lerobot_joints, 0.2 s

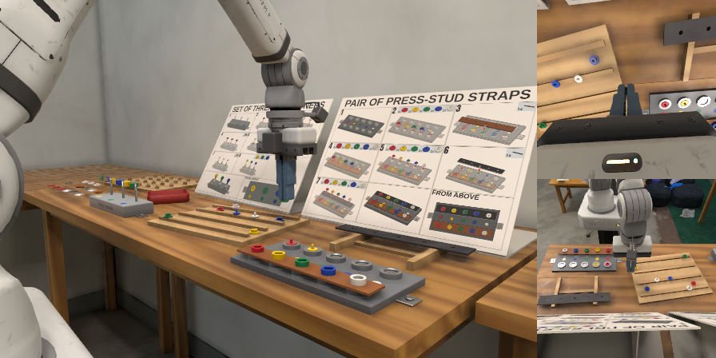R joints -18 30 97 0 53 15, 585 171 80, 0 0 -100, 6 -100 0, 3. Torso joints 400. Camera 65 -409 212, 63 77 -13, 77 -64 -2
{"j1.pos": -18.1, "j2.pos": 30.2, "j3.pos": 96.9, "j4.pos": -0.1, "j5.pos": 52.8, "j6.pos": 14.7, "grip.pos": 2, "t1.pos": 399.7}

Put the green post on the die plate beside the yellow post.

{"j1.pos": -13.4, "j2.pos": 26.2, "j3.pos": 102.7, "j4.pos": -0.2, "j5.pos": 51.2, "j6.pos": 10.2, "grip.pos": 0, "t1.pos": 399.7}
